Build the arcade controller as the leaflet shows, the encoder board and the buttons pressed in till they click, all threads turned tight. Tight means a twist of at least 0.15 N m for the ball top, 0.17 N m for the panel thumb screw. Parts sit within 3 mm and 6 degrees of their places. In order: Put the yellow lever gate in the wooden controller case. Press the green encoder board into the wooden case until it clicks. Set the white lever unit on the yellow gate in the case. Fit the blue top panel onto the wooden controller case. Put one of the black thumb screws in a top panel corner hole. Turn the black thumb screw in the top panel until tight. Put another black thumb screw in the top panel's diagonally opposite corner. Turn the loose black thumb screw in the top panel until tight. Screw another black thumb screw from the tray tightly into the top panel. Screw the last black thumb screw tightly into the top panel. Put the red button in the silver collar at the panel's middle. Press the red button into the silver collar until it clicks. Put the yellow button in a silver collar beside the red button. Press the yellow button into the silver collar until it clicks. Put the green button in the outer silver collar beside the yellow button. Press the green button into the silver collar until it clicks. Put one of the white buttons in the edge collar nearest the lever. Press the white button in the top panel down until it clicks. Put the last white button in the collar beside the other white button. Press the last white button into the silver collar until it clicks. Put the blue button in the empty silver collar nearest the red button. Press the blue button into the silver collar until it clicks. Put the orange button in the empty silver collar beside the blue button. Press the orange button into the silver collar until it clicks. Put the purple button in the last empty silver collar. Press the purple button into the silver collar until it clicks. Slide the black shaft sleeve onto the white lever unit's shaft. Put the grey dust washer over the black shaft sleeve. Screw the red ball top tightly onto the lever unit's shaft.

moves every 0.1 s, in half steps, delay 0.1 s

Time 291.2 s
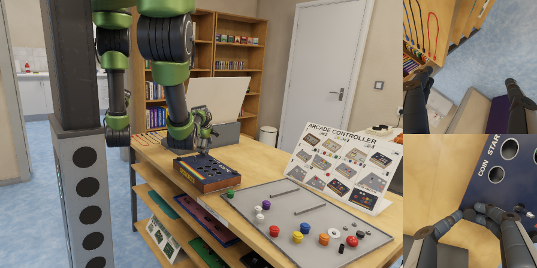C517 R515624569500600499455499411018t500480644i512515646m488515646e492572469 L384608600483583552451539422126t500575645i512426647m488426647e421585506

R499498497502564501500t500520491i500483493m500482493
R499498497500612500500t500517493i500485494m500484493
R499496497500638500500t500512496i500490497m500488496
R499496497501650498500t500514495i500489496m500487495
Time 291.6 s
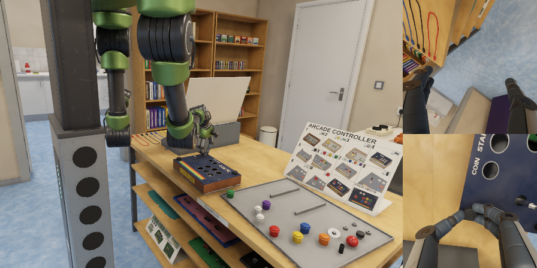C517 R515625569499600499429499429013t500483643i512513645m488513645e491571470 L384608600483583552451539422126t500575645i512426647m488426647e421585506

R500496496501654498500t500517493i500487495m500485494
R500498496499656497500t500519492i500486494m500484493
R500498496499656497500
R500496496498630496500t500509496i500493497m500492497
